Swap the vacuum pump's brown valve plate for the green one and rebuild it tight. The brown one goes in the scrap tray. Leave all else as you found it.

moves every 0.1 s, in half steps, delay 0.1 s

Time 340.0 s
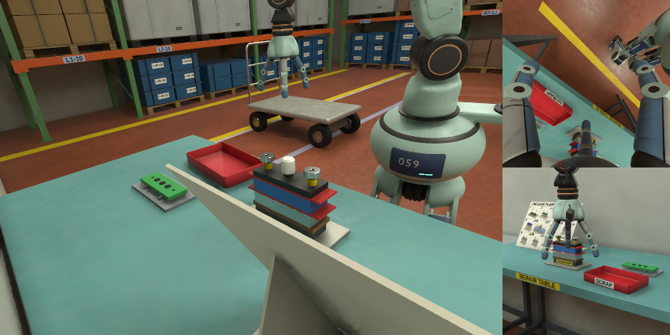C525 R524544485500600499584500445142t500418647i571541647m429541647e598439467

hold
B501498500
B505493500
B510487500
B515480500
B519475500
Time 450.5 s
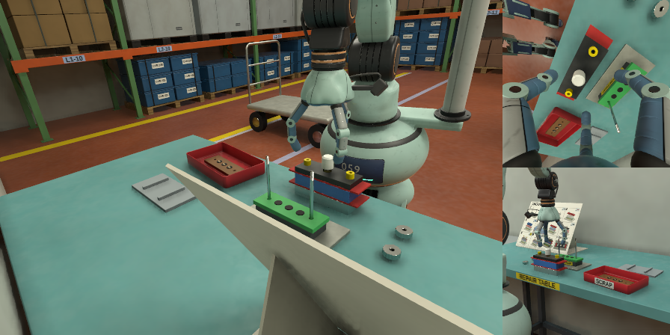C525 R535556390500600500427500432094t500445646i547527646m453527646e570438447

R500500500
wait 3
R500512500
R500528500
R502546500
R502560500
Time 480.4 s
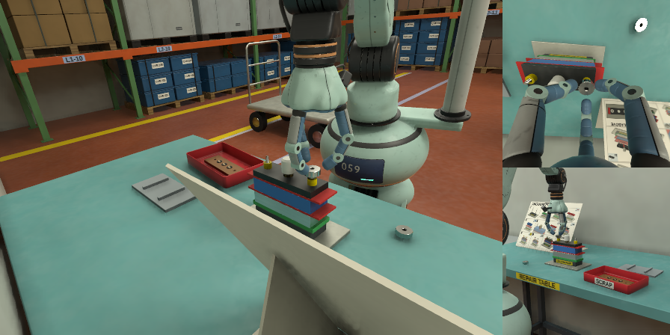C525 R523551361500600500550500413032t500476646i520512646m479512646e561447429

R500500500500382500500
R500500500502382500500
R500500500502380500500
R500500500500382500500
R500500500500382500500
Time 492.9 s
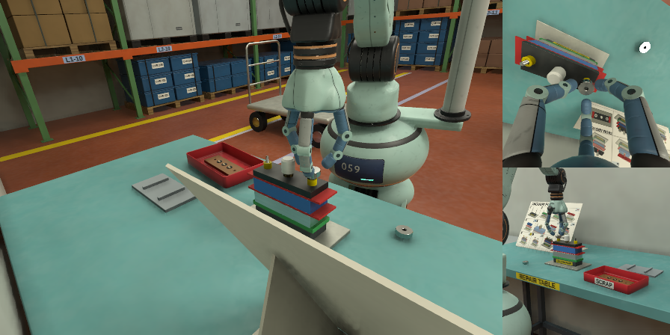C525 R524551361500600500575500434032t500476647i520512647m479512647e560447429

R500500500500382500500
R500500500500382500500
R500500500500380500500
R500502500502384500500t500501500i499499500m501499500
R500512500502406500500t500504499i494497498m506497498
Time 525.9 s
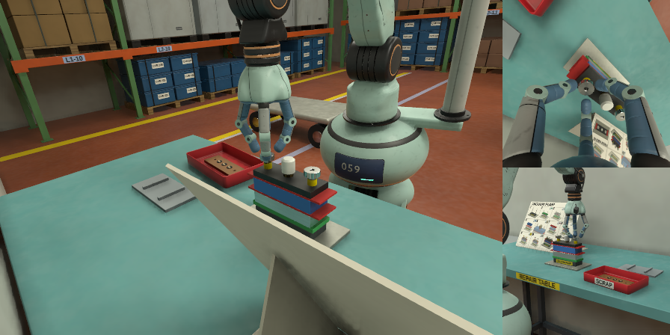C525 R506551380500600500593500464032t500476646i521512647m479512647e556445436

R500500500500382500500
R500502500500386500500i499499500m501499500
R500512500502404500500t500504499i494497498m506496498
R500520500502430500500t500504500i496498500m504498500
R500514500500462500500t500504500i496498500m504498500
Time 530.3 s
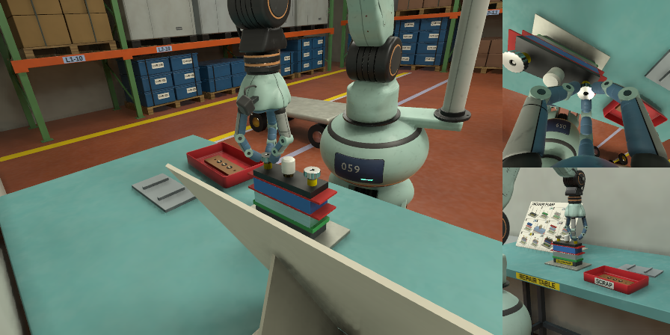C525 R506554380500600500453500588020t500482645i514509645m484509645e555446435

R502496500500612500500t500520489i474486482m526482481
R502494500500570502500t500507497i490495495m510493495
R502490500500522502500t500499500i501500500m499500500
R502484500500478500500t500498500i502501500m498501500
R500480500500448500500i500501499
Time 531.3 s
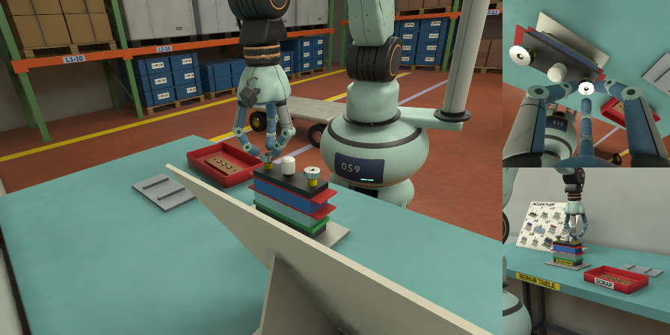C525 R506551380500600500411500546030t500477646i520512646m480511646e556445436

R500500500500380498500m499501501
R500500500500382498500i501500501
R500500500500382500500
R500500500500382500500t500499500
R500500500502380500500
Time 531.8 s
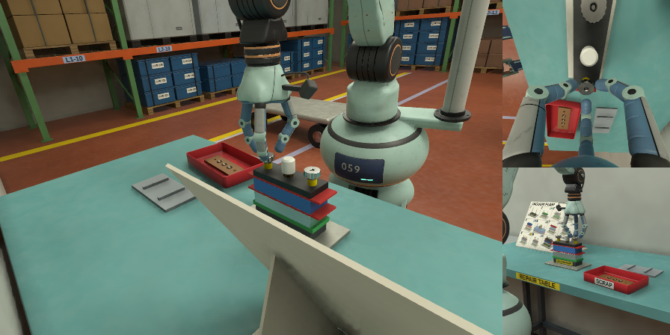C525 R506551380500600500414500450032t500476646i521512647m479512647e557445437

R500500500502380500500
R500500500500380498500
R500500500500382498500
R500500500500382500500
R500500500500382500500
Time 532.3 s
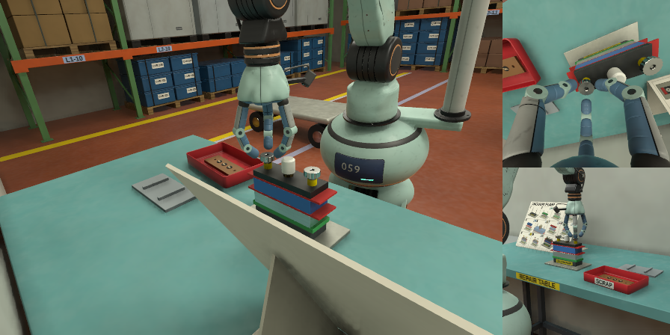C525 R506551380500600500508500400033t500476646i521512647m479512647e556445437

R500500500502382500500
R500500500502382500500
R500500500500382500500
R500500500500380500500
R500500500500384500500
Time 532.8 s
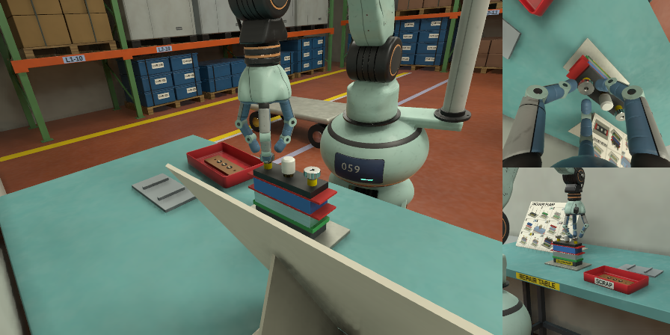C525 R506551380500600500593500464033t500476646i521512647m479512647e557445436

R500500500500382500500
R500502500502386500500i499499499m501499499
R500510500502404500500t500504499i494496498m506496498
R500520500500430500500t500504500i496498500m504497500
R500516500500462500500i497498501m503498501
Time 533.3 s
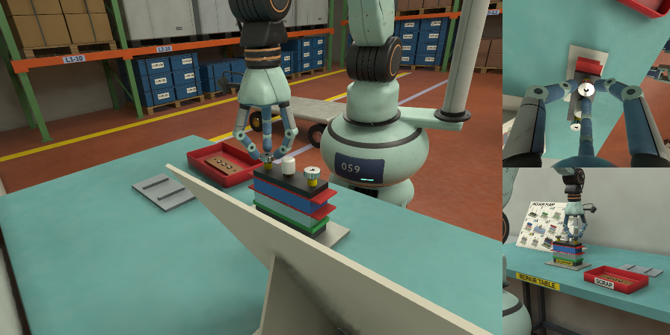C525 R506553380500600500584500553025t500478646i518510646m482510646e556446436

Rt500503501i502501501m499501501
R500500500t500504501
Rt500505498i491495496m509495496
Rt500516491i476486486m523487486
Rt500526483i466480474m534481474
Rt500528482i464480471m536480471
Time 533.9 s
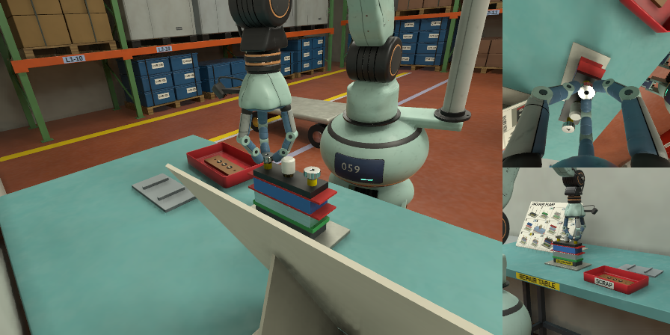C525 R506554380500600500582500557021t500482646i517509646m484509646e556446435

hold
hold
R500498500500546500500
R500498500498592500500
R500498500498610500500
R500498502500612500500
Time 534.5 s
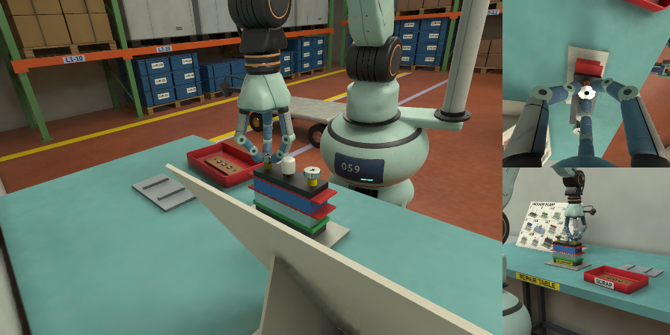C525 R506554380500600500598500517020t500483645i517508646m485509646e556446435

R502498500500612500500
R502498500500612502500
R502498500500610502500i463483471m534480472
R502498500500610500500
R502498500498610500500
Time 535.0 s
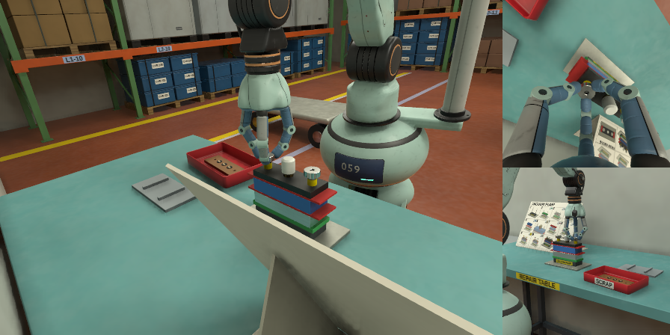C525 R506554380500600500564500423020t500483645i517508646m484508645e555446435

R500498500498610500500
R500498500500610500500
R500498498500610500500
R500498498500610502500
R500498498500612502500
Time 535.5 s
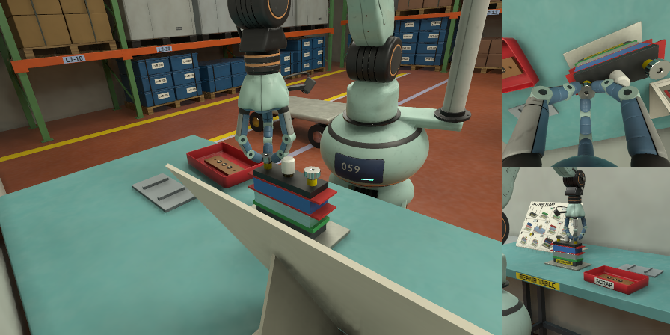C525 R506554381500600500466500406020t500483645i516508646m484508646e556446435

R500498498500610500500
R500498498498610500500
R500498500500612502500t500526484m536482471
R500498500500612502500
R500498500500612500500
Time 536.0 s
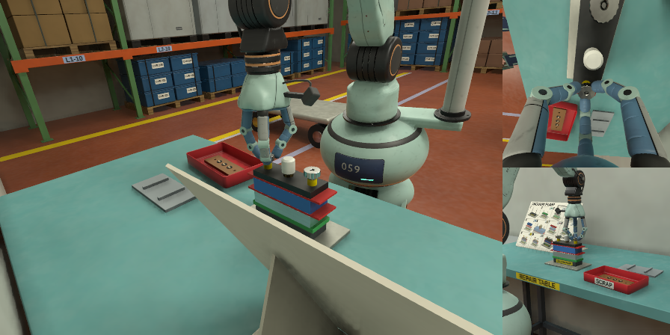C525 R506554380500600500402500482020t500483645i516508645m484508646e556446435

R500498500498612500500
R500498500500604502500
R500498500500596502500
R500498500500588500500
R498498500498578500500
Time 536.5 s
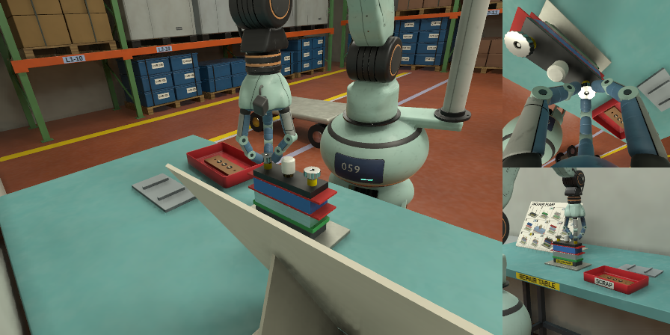C525 R506554380500600500430500571020t500483645i517508646m484508646e556446435

R498498500500566500500
R500498500500552500500
R500498500500532500500
hold
Ri462485471m534479471
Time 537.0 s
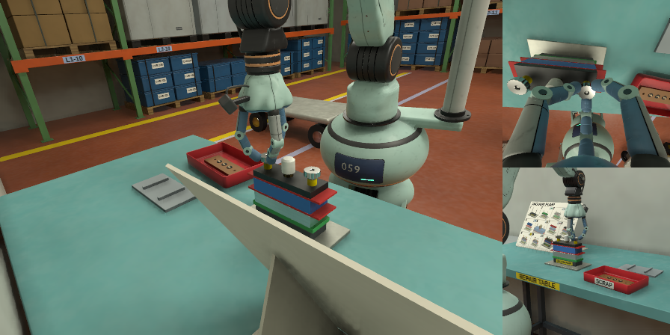C525 R506554380500600500470500595020t500483645i518507646m485509646e555446435

R498498500500502500500
hold
hold
R500496500t500520489i470486480m528483480
Rt500507497i488495495m510494495
R500494500t500499500i501500500m499500500
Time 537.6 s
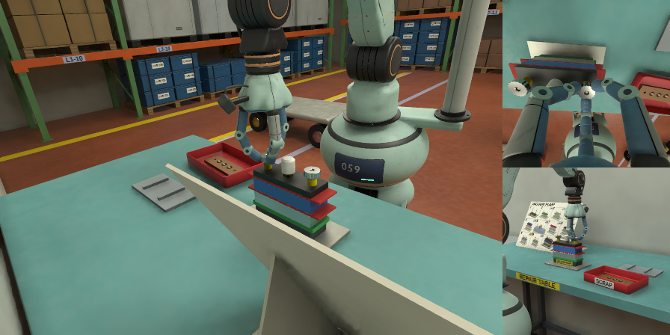C525 R506554380500600500470500596020t500482645i517507646m484509646e555446435

R500492500t500497500i502501500m498501500
Ri502501499
Rm499501499
hold
R500500500
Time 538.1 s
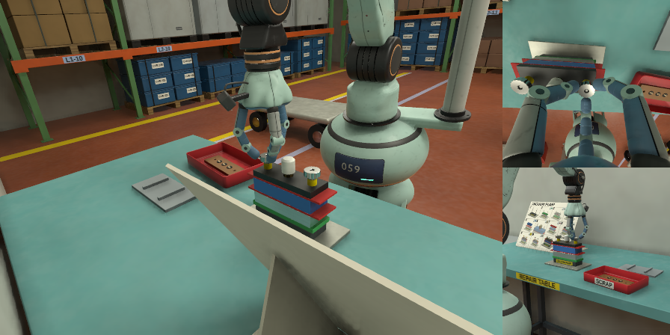C525 R506553380500600500471500596027t500479646i520509645m481511646e556446436

R500498500t500499501i500502501m499501501
R500486500t500498501m498501501
R500470502500498500500t500496501i502503501m497502501
R502452504500494500500t500496500i502503500
R507438509500484500500t500494500i505504500m495503500
R523432525500456500500t500487500i511507500m489507500
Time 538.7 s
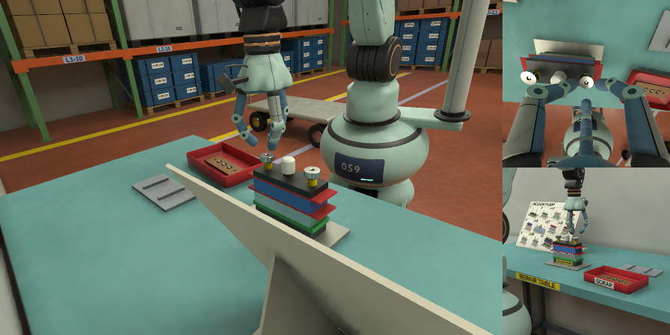C525 R506543381500600500465500594035t500474646i523513646m478513647e559443440

R537430540500430500500t500495500i505503500m495503500
R542438545502420500500t500487500i512507500m488507500
R538446544502424500500t500495500i505503500m495503500
R530458532502440498500t500484500i514508500m486508500
R521472522502460498500t500486500i512507500m487507500
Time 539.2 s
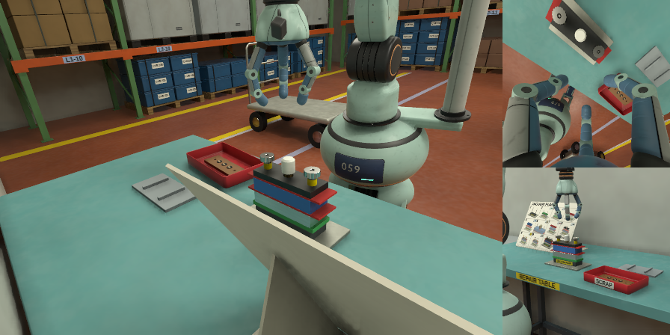C525 R517526392500600500413500550073t500455647i538522647m462522647e572436453

R509488511502480500500i510506500
hold
R500500500
hold
hold
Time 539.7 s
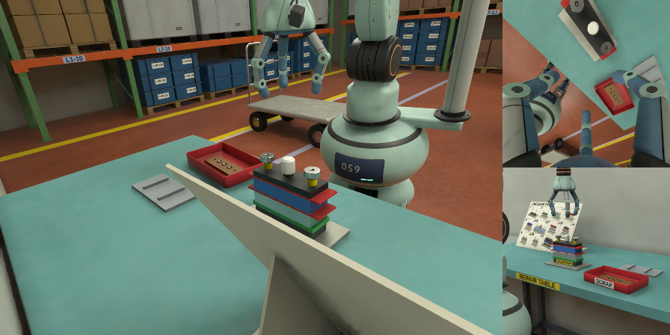C525 R517526393500600500411500545089t500447647i545526647m454526647e573435455

hold
hold
hold
hold
hold
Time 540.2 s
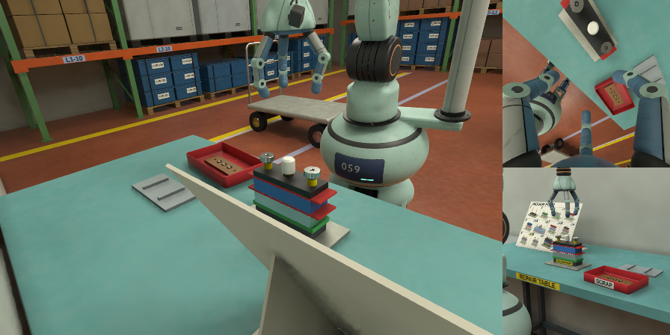C525 R517526393500600500411500545089t500447647i545526647m454526647e573435455

hold
hold
hold
hold
hold
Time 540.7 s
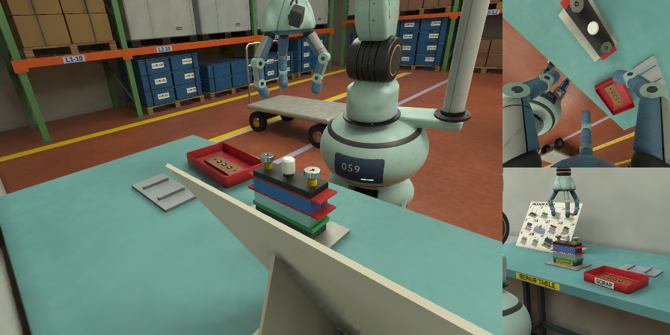C525 R517526393500600500411500546089t500447647i545526647m454526647e573435455

done
